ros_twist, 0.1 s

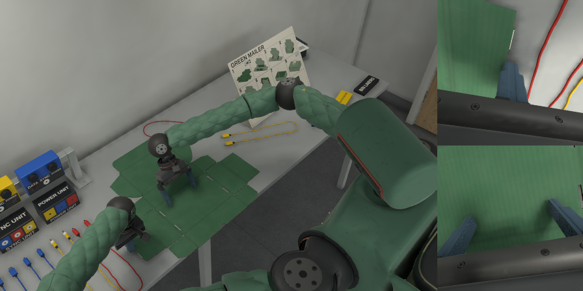R 712 47 18, -47 0 -88, 0 100 0, 110. L 661 320 17, 0 0 -100, 1 100 0, 0. Base. Camera -109 674 1296, 50 -50 -71, -71 -70 0

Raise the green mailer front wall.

right_twist: {linear: {x: 0.000, y: 0.000, z: 0.000}, angular: {x: 0.00, y: 0.00, z: 0.00}}
right_gripper: {position: 0.110}
left_twist: {linear: {x: 0.007, y: -0.008, z: 0.035}, angular: {x: 0.00, y: 0.00, z: 0.00}}
left_gripper: {position: 0.000}
cmd_vel: {linear: {x: 0.000, y: 0.000}, angular: {z: 0.00}}
